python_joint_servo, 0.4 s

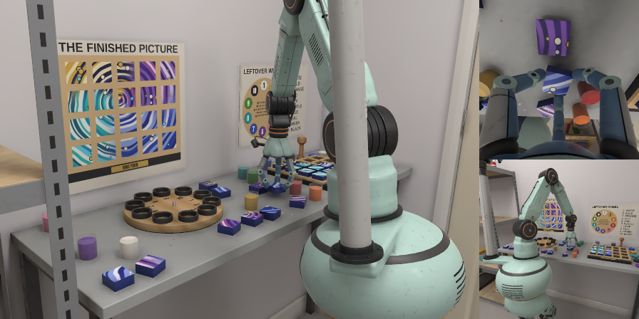R joints 40 24 123 10 29 79, 292 -259 892, -1 1 -100, -62 -79 0, 49, tips 0 -32 146, 28 16 146, -28 16 146. Torso joints 279. Base. Camera -272 890 1297, 50 -83 -25, -85 -52 2
arm.servo_j([0.696, 0.412, 2.145, 0.181, 0.499, 1.382])
arm.gripper.move(0.049)
arm.move_thumb(0.000, -0.032, 0.146)
arm.move_index(0.028, 0.016, 0.146)
arm.move_middle(-0.028, 0.016, 0.146)
torso.move(0.279)
base.move(0.000, 0.000, 0.000)

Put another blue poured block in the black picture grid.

arm.servo_j([0.787, 0.324, 2.072, 0.149, 0.665, 0.977])
arm.gripper.move(0.034)
arm.move_thumb(0.000, -0.029, 0.145)
arm.move_index(0.022, 0.013, 0.145)
arm.move_middle(-0.023, 0.013, 0.145)
